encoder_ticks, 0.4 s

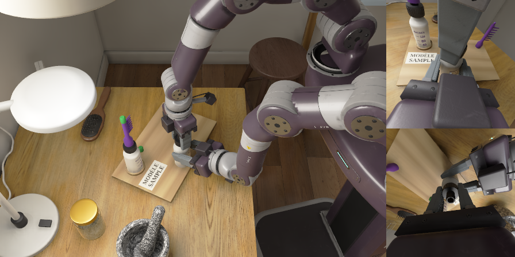R joints 0 39 31 87 0 23 -20, 459 -189 876, -1 0 -100, -35 94 0, 36. L joints -40 65 42 69 -11 -63 1, 456 -186 825, 59 -70 -40, -76 -64 0, 46. Torso joints 770. Base. Camera 557 442 1765, -12 -59 -80, -97 23 -2
2047,2496,2398,3042,2047,2307,1820,36,1597,2786,2522,2834,1928,1336,2057,46,770,0,0,2048

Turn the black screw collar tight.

2048,2495,2400,3039,2050,2309,2355,23,1596,2787,2523,2834,1930,1335,2055,43,770,0,0,2048
